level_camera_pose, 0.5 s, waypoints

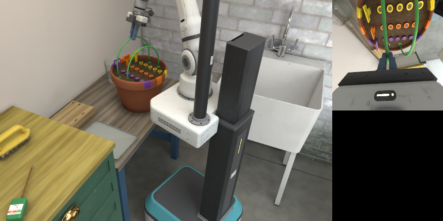R -173 638 1478, -26 93 -27, 74 1 -67, 7. Base. Camera 1046, 1 61 79, 100 -1 0
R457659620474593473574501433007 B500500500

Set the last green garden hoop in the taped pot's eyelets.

R457666620473593473574502433000
